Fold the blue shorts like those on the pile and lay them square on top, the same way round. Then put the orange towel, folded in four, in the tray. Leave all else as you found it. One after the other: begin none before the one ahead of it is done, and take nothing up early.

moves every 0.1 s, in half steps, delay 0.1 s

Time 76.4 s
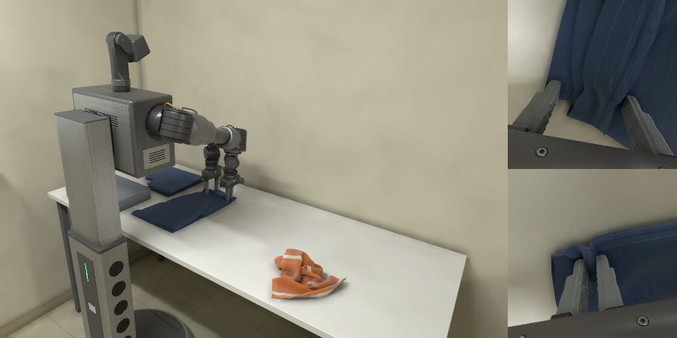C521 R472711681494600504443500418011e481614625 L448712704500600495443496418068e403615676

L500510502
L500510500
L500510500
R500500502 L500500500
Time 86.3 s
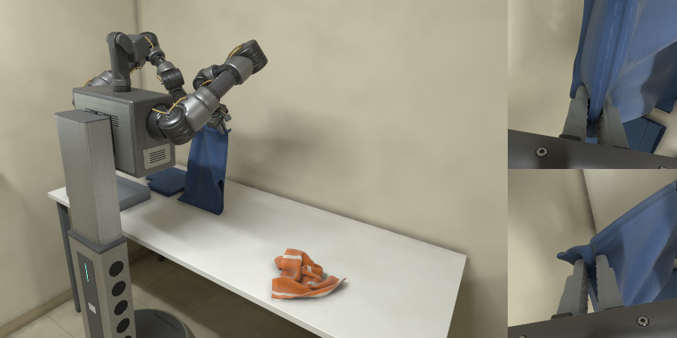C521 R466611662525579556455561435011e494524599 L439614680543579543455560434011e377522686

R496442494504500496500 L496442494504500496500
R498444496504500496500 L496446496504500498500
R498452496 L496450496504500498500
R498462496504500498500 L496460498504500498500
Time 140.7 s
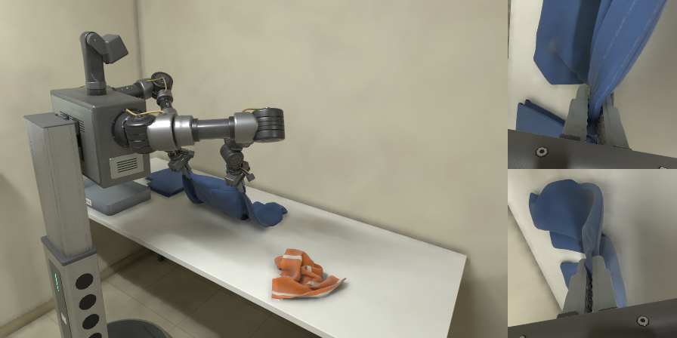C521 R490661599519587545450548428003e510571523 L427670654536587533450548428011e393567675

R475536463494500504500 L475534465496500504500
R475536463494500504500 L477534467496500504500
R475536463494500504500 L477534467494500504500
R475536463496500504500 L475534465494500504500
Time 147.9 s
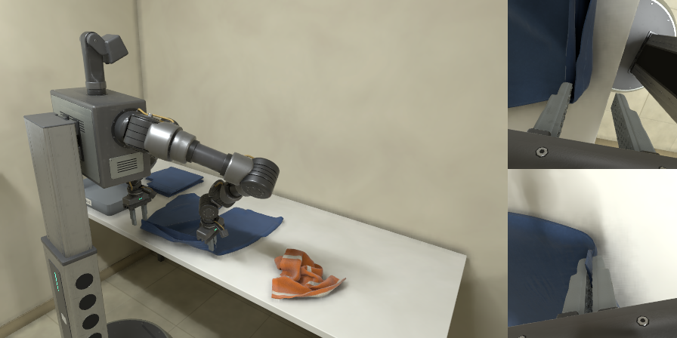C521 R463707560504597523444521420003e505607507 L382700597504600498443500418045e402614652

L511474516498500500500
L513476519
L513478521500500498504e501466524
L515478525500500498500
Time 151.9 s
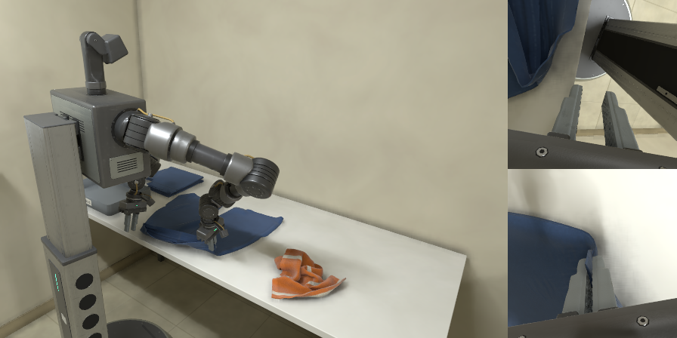C521 R463707560504597523444521420003e505607507 L372706589487596475445471421026e387626666

L500460504500500500500
L502464506502500498504
L504468510504500496500
L503472514506500494503
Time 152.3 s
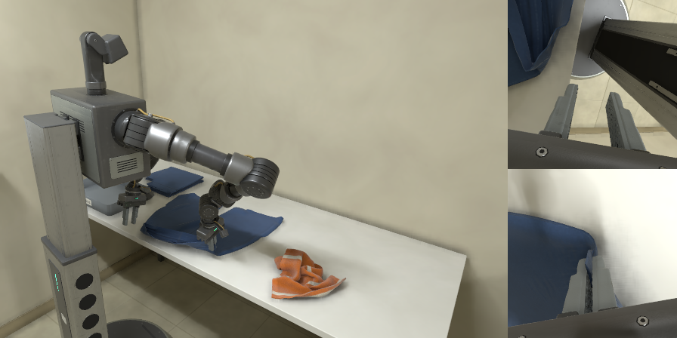C521 R463707560504597523444521420003e505607507 L372697590488596475445473421033e391618666

L505474520506500494500
L509476526506500492504
L511478532506500492500
L513480537508498492503
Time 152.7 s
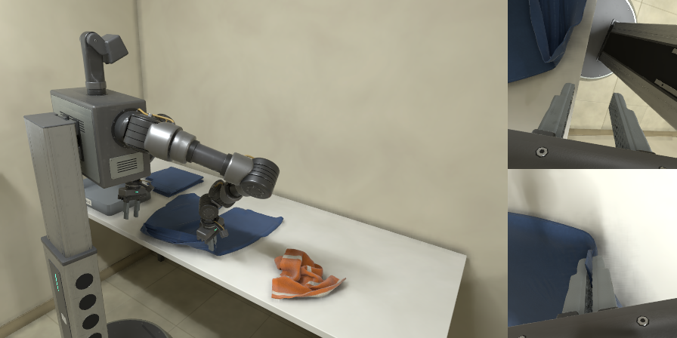C521 R463707560504597523444521420003e505607507 L374693594492597479444478420040e394613666

L511484536506498494500
L511486532506500494500
L509490528
L507492522504500496500
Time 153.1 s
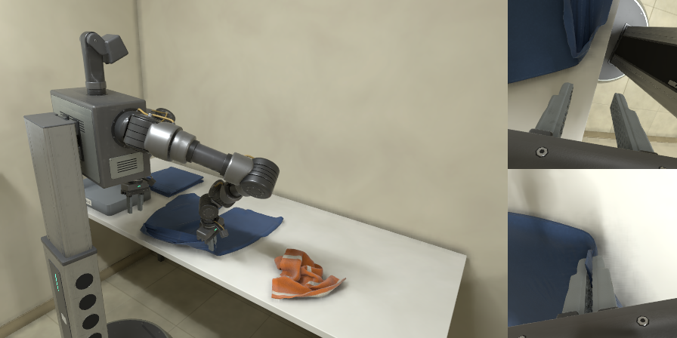C521 R463707560504597523444521420003e505607507 L376689601497599484444485419043e394607670

L504498512
L502500504
hold
hold
hold
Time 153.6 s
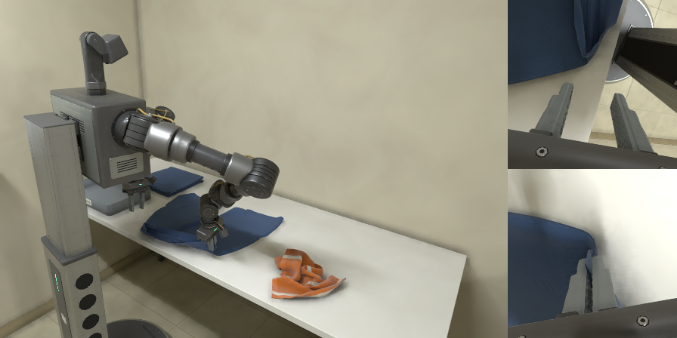C521 R463707560504597523444521420003e505607507 L377689604498599485444486418043e393605671

L506500500
L516500501502500500496
L526502503504500500500
L534504503506500498491
L538506502506500498500
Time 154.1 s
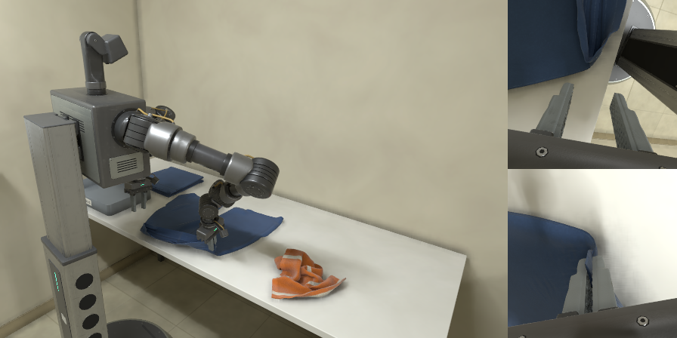C521 R463707560504597523444521420003e505607507 L380689604498599486444487418038e394604671

L540508502506500498495
L538510504506500498500
L536512505506500498495
L534514503506500496500
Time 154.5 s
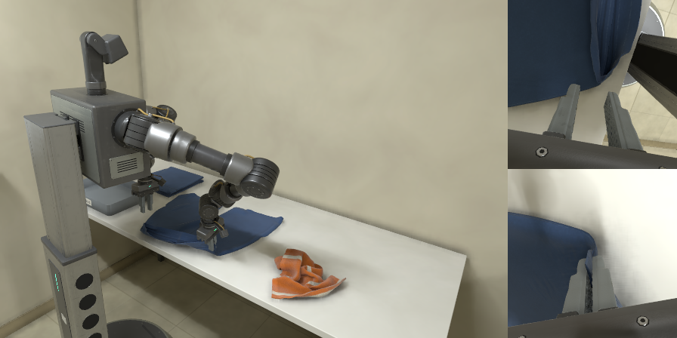C521 R463707560504597523444521420003e505607507 L388691604499600490444492418029e396603668

L530516503506500496497
L524518505506500498500
L522520507506500500497
L522524507
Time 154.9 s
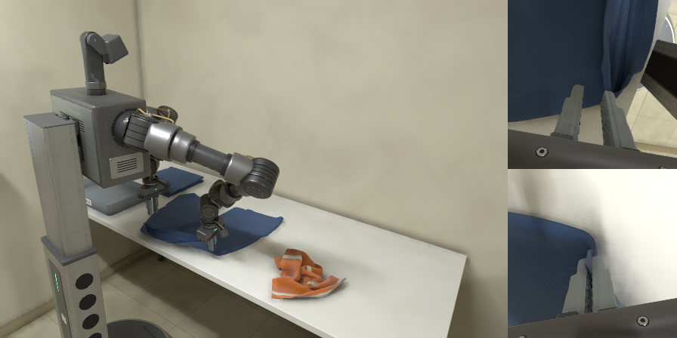C521 R463707560504597523444521420003e505607507 L394694605501600495443496418021e398604665

L522530505504500500500e502514490
L518536505504500500500e502516488
L514538505504500500496
L510538504504500500500
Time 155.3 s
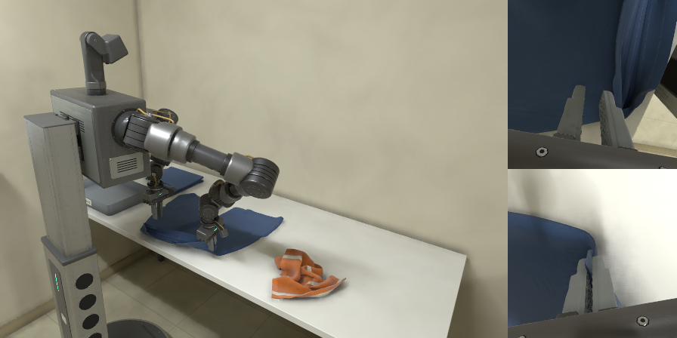C521 R463707560504597523444521420003e505607507 L399700606500600498443498418018e399606663

L506538502
L502536502502500500500
L500530502
L500524500
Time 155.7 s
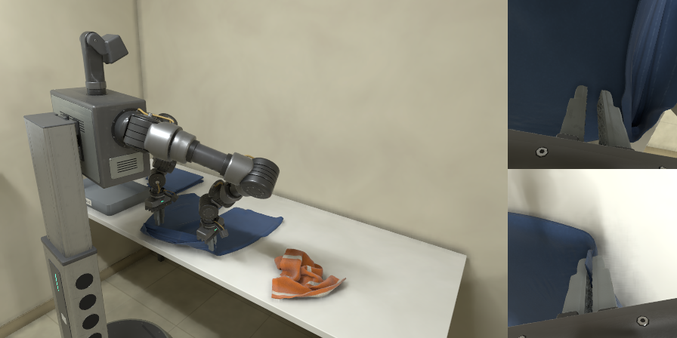C521 R463707560504597523444521420003e505607507 L400709607500600500443500418014e397613661

L500518500
hold
hold
L500500500
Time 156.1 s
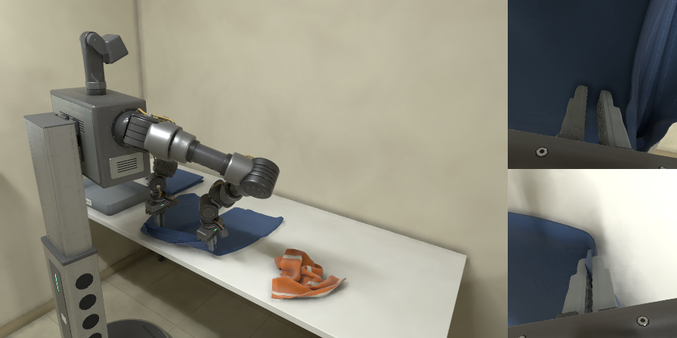C521 R463707560504597523444521420003e505607507 L400712607500600500443500418014e396615661

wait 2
L500502500
L500504500
L498506500
L498504500
L498504500500500500507
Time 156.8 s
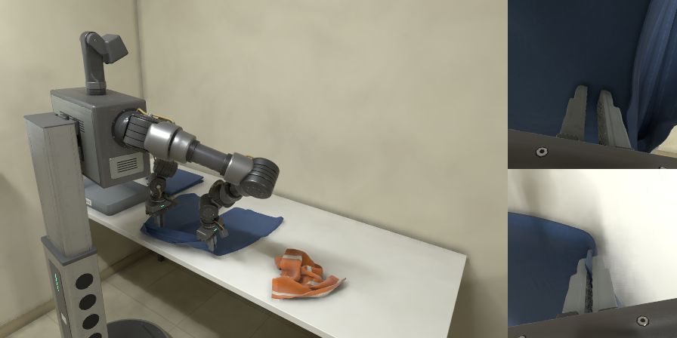C521 R463707560504597523444521420003e505607507 L400713607500600500443500418014e396616661

L498502496
L496502494500500500515
L494502492
L494502492500500500508
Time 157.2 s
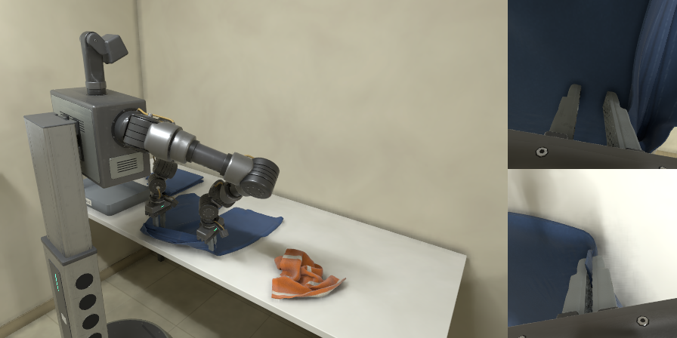C521 R463707560504597523444521420003e505607507 L400713606500600500443500418028e396616660

L494502492
L494502492500500500508
L492502490
L494502490500500500508
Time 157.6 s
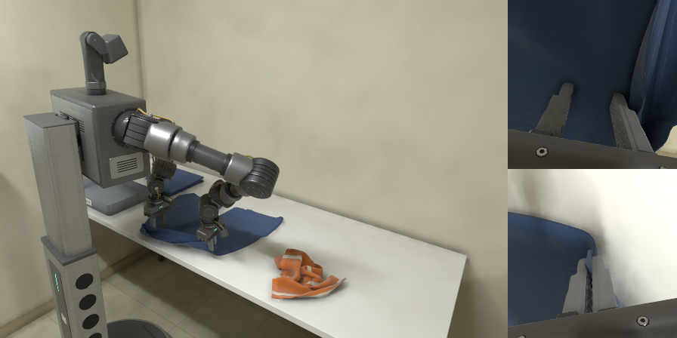C521 R463707560504597523444521420003e505607507 L399713605500600500443500418043e396617659

L494502490
L494502492500500500508
L492502492
L492502492500500500508
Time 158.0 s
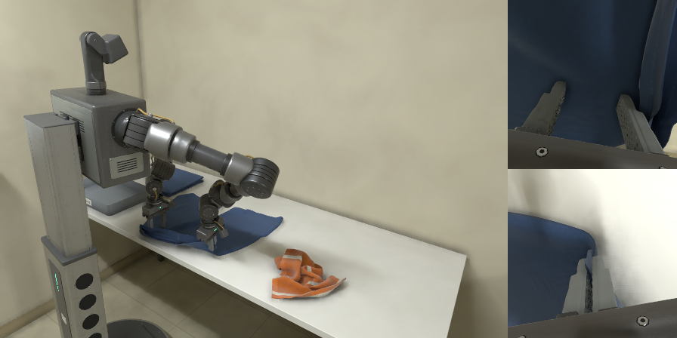C521 R463707560504597523444521420003e505607507 L398713603500600500443500418058e397618658

L492502492
L494502492500500500508
L494502492
L494502490500500500509
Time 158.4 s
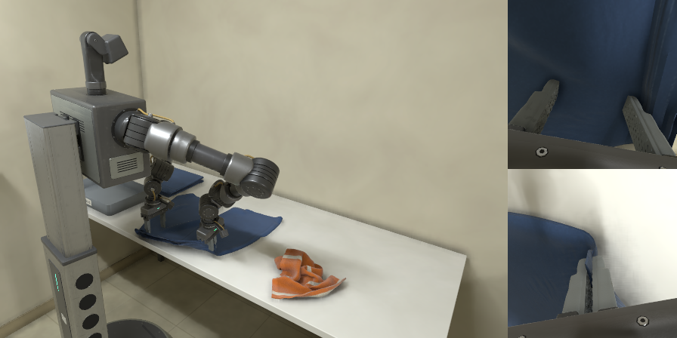C521 R463707560504597523444521420003e505607507 L396713602500600500443500418073e397618657

L492502490
L492502490500500500508
L492502492
L494502492500500500508
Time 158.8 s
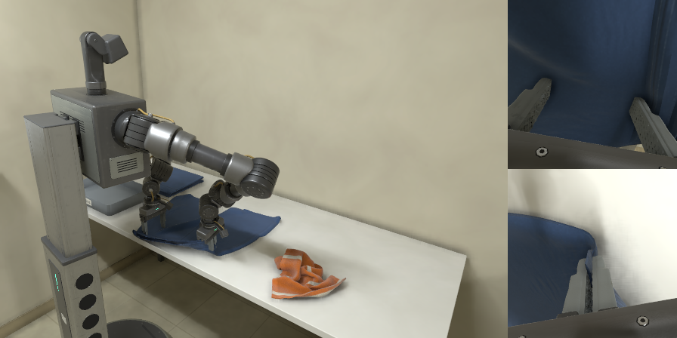C521 R463707560504597523444521420003e505607507 L395713600500600500443500418088e398619655

L494502492
L494502492
hold
L496502498
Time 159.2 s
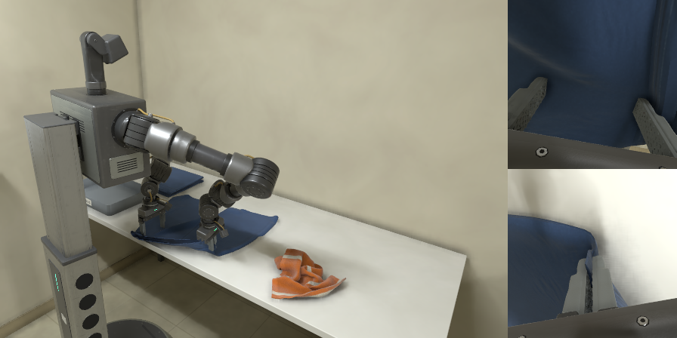C521 R463707560504597523444521420003e505607507 L395713598500600500444500417096e398620654

hold
hold
L498500500
L498490500
L498476500
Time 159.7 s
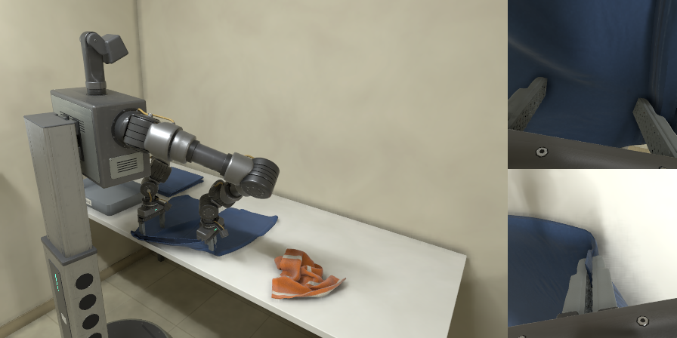C521 R463707560504597523444521420003e505607507 L394712598500600500444500417096e398619654

L500460502
L504452504500500500497
L505450514500492500500
L505454522502484500494
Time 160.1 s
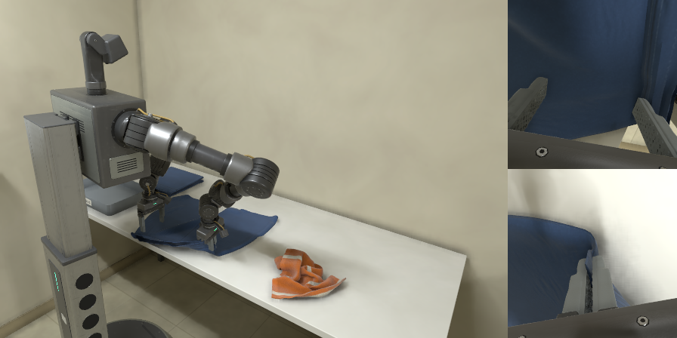C521 R463707560504597523444521420003e505607507 L395705599500600500444500417093e400615655

L504456538504478498500e507448520
L504458550506474498496e509432526
L505462564506474498500e498430538
L507466570504474498496e482442551
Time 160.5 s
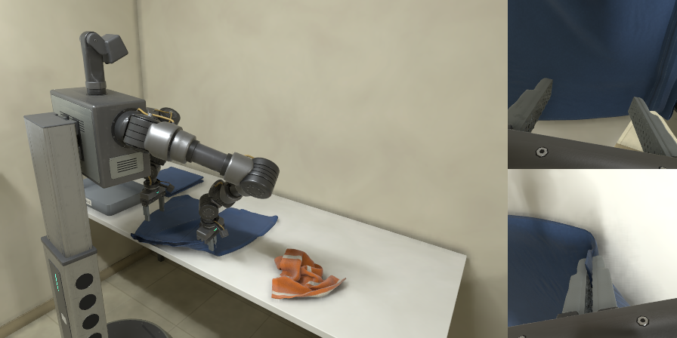C521 R463707560504597523444521420003e505607507 L396695609501600504460504408085e402600661

L507472576504474498500
L507476578504474498496
L509484576504474498500
L511490573506474500500
